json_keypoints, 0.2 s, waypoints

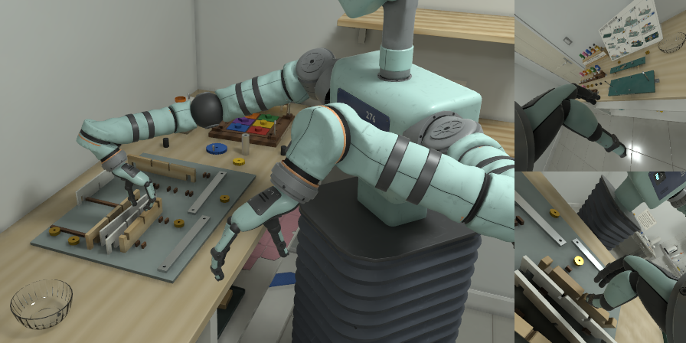R 499 -319 92, 0 0 -100, -73 69 0, 23, tips 13 21 104, 18 57 105, 4 58 105. L 484 316 361, 0 0 -100, -100 0 0, 81, tips 13 10 103, 18 -89 104, 3 -90 105. Base. Camera 738 865 828, -38 -79 -48, -91 42 2
{"right": {"points": [498.9, -319.6, 212.2, 514.7, -334.0, 92.2, 483.1, -304.3, 92.3], "thumb": [12.9, 21.5, 104.4], "index": [17.5, 57.4, 105.1], "middle": [3.6, 57.6, 105.3]}, "left": {"points": [484.4, 315.9, 481.1, 434.0, 315.7, 361.1, 534.6, 315.8, 361.0], "thumb": [12.7, 10.3, 103.3], "index": [17.8, -89.0, 104.3], "middle": [3.4, -89.5, 105.3]}, "base": [0.0, 0.0, 0.000]}

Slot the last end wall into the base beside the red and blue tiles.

{"right": {"points": [498.4, -319.9, 211.6, 514.2, -334.4, 91.6, 482.7, -304.7, 91.6], "thumb": [13.1, 21.4, 104.1], "middle": [3.7, 57.4, 105.1]}, "left": {"points": [484.2, 315.8, 481.1, 433.9, 315.6, 361.1, 534.5, 315.7, 361.1]}, "base": [0.1, 0.1, 0.000]}
